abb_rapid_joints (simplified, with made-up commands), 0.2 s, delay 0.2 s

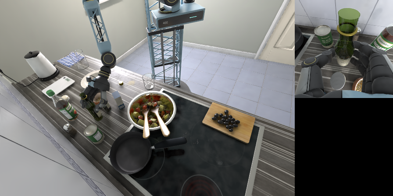R joints 80 68 43 105 11 -36 37, 667 -610 102, 65 -51 -56, -62 -79 0, 50, tips 0 -36 176, 30 31 178, 0 37 178, -30 33 178. Torso joints 690. Camera 1183 -305 635, -68 1 -73, 16 98 -13
MoveAbsJ [80.5,67.6,43.5,104.6,11.2,-36.1,36.6], v10, fine, tool0;
g_MoveTo 49.7;
Set_thumb [0.0,-36.1,175.7];
Set_index [30.3,30.7,178.0];
Set_middle [0.0,36.9,178.2];
Set_ring [-30.3,32.9,177.9];
Set_torso [689.6];

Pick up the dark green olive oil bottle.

g_MoveTo 30.9;
Set_thumb [0.0,-14.4,169.8];
Set_index [30.3,20.4,176.1];
Set_middle [0.0,25.2,176.1];
Set_ring [-30.3,22.9,176.0];
